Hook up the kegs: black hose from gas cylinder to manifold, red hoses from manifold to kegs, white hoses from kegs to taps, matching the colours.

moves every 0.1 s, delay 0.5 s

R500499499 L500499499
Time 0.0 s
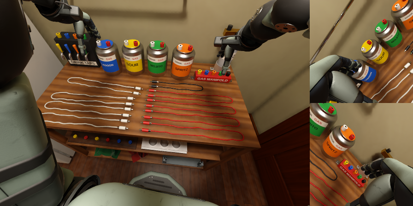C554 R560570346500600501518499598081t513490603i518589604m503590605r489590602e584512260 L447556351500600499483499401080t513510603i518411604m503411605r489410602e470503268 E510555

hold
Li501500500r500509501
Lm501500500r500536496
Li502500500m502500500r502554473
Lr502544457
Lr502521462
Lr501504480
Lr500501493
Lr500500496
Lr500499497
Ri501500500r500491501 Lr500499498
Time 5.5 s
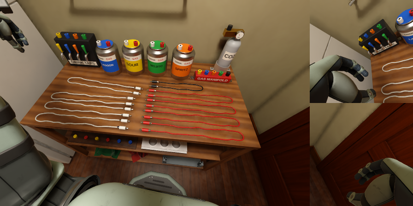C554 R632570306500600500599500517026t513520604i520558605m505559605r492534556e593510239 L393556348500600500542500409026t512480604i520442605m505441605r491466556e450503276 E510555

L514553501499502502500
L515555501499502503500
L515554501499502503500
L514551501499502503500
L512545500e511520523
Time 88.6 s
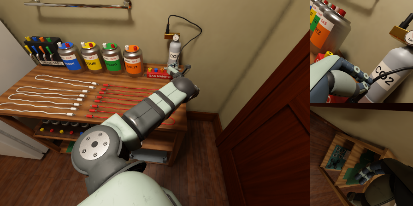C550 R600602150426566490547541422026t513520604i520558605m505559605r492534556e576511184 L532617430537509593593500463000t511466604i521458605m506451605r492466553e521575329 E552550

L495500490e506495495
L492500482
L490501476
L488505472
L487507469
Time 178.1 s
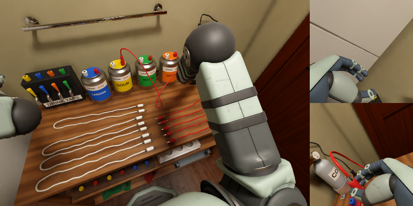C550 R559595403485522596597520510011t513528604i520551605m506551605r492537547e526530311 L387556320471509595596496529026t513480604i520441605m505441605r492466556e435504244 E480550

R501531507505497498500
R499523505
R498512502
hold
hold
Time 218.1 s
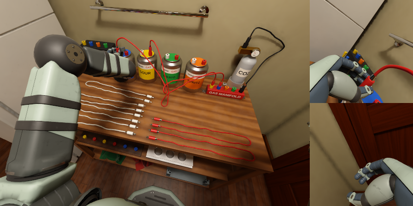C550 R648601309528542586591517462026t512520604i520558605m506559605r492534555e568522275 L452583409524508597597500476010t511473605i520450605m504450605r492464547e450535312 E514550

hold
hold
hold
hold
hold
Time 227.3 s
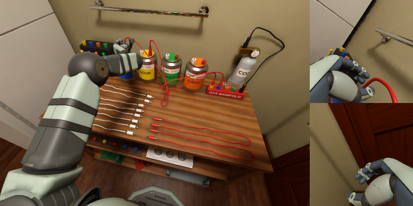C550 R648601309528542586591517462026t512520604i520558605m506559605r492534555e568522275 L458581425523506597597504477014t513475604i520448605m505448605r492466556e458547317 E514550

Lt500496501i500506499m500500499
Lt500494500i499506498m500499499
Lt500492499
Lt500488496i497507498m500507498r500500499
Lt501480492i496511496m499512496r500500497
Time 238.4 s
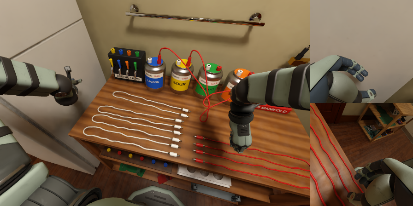C550 R574612302511597522506521402026t512520604i520558605m506559605r492534555e557512266 L405600371515542590598483491027t513480604i520441605m505441606r492466555e413521289 E514550

hold
E491500
E468500
E436500
E409500
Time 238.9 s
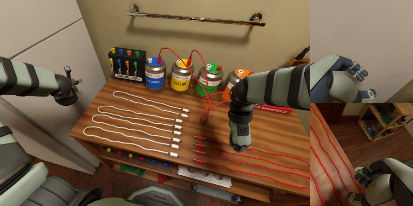C550 R574612302512597522506521402026t512520604i520558605m506559605r492534555e557512266 L405601370515542590598483491027t513480604i520441605m505441606r492466555e413521289 E514550

E399500
E411500
E441500
hold
hold
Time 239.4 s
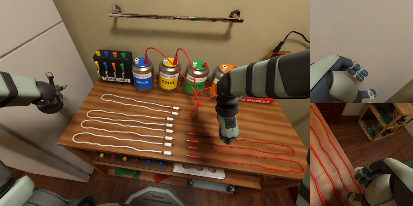C550 R563612312508597523521521404026t512520604i520558605m506559605r492534555e551512274 L385601355502542591598483506027t513480604i520441605m505441606r492466555e406521275 E505550

hold
hold
hold
hold
R492499494498502502500
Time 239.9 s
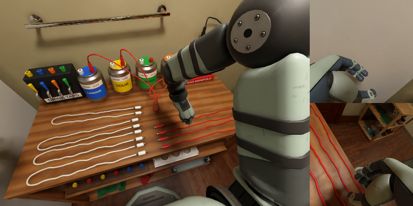C550 R530612329500597525553521418026t512520604i520558605m506559605r492534555e533512290 L349601306469542585590483541027t513480604i520441605m505441606r492466555e396521239 E484550

R483499488495505503500
R475499482492508504500e514506514
R470500479489509505500e521511522
R469504477488510506500e524517528
R471510479488511506500e525526534
R480521485489510506500e522534537
R491529492491508505500e516537533
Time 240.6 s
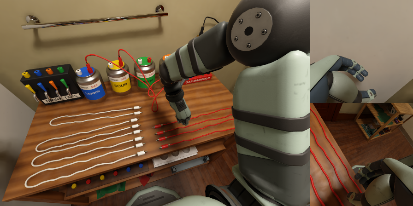C550 R527612328498597523552520417026t512520604i520558605m506559605r492534555e534512291 L349601305469542585589483541027t513480604i520441605m505441606r492466555e396521238 E484550

R497529497494506504500e510531525
R499522498496504503500e505523517
R500512498
hold
R501500499500500500500
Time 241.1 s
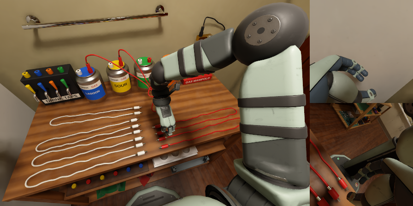C550 R511617317491600503533506406026t512520604i520558605m506559605r492534555e545523306 L349601305469542585589483541027t513480604i520441605m505441606r492466555e396521238 E484550

R501499500
hold
R501501500t500502500i500498500m500499500
R500511499501502498500
R499522499501503496500t501510498i499494499m499496499r500500499e494520511
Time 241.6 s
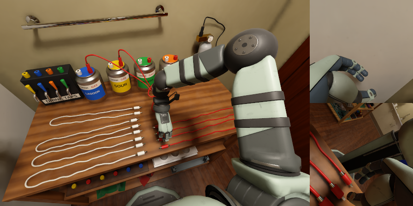C550 R509626316487599496527500404026t512520604i520558605m506559605r492534555e549532313 L349601305469542585589483541027t513480604i520441605m505441606r492466555e396521238 E484550

R499528500501503496500t500501500i500499500m500498500r500499500e493526514
R499529501e493525512
R500523500501501499500r500500501e494520509
R501515499e498515506
R501506499
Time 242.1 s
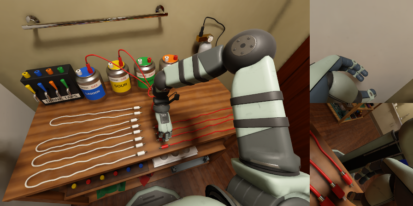C550 R509628316488599497526500403024t512521604i520557605m506558605r492534555e548534314 L349601305469542585589483541027t513480604i520441605m505441606r492466555e396521238 E484550

R501503499m500500501
Ri500501500
hold
Ri500502500
hold
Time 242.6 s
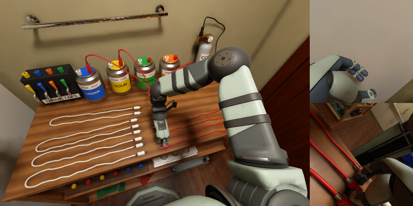C550 R509641316492600498523500403021t512523604i520556605m506556605r492534556e546544319 L349601305469542585589483541027t513480604i520441605m505441606r492466555e396521238 E484550

Rt500501500i500500501m500498499
R501504499t501503499
Rt501510497i499496499m499494498r500500498
R501505500t502518495i499493498m499491497
Rt502517495i499493498r500500497
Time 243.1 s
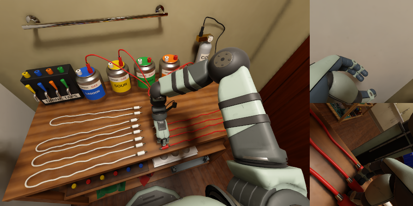C550 R509641316492600498523500403021t512523604i520556605m506556606r492534556e546545319 L349601305469542585589483541027t513480604i520441605m505441606r492466555e396521238 E484550

Rm500492497
Rt501513495i499493498m500491496r500500498
Rt500513495i499492498r500500498
R501503501r500500498
R501500501r500500498
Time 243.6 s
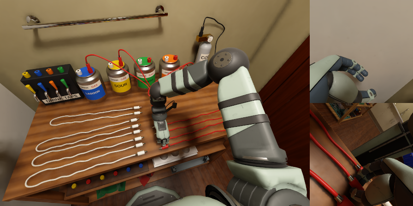C550 R509641316493600498523499403012t513529603i520554604m505553604r492534554e545545320 L348601305469542585589483541027t513480604i520441605m505441606r492466555e396521239 E484550

R501495501
R501487501i499491498r500500498
R501479499
R501477498
R501479499t501515495i499493498r500501498
R501487500
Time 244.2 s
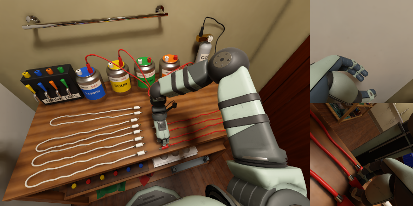C550 R509641316492600498523500403011t514530603i520554604m505553604r492534551e546545320 L348601305469542585589483541027t513480604i520441605m505441606r492466555e396521238 E484550

R501495499
hold
Rr500501499
R501498500t501516493i499492497m499490496
R503490501503498498500t501518493i499491497
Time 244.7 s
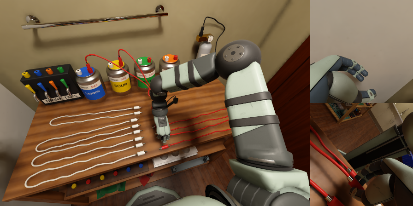C550 R509632316492600499523500403011t513529603i520553605m505552604r492534549e548539317 L349601305469542585589483541027t513480604i520441605m505441606r492466555e396521238 E484550

R505478503506495496500t501519492i499490496m499488495
R506466505508493494500m500489496
R507458507510492493500
R509454510512490492500
R512456512513489491500
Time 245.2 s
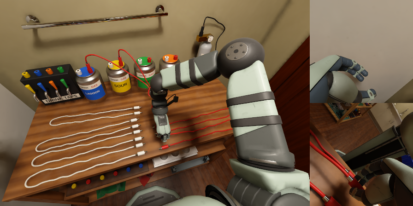C550 R509630316492600498523500403011t513529603i520553605m505552604r492536547e548538316 L349601305469542585589483541027t513480604i520441605m505441606r492466555e396521238 E484550

R516463516513489491500
R519472519513490491500
R522480524513490491500
R525487527513490491500
R527492529513489491500
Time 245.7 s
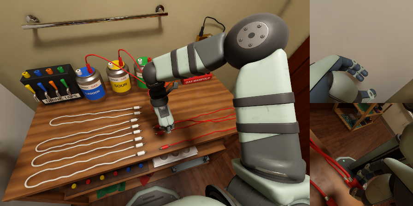C550 R512613320502599513536512407010t513529603i520552604m505552605r492536546e542523305 L349601305469542585589483541027t513480604i520441605m505441606r492466555e396521238 E484550

R528496530513489491500
R529499532513489491500
R530500532513489491500
R531501532513490491500
R531501533514490491500
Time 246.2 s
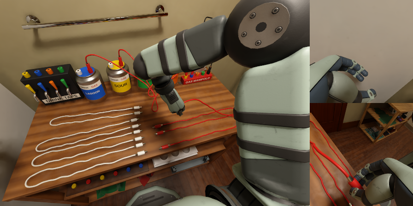C550 R522599332513592537555525420010t513529603i520552604m505552605r492536546e533512291 L349601305469542585589483541027t513480604i520441605m505441606r492466555e396521238 E484550

R531501533514489491500
R530501533513489492500
R530502533513489492500
R531502533513489491500
R531502532513489491500
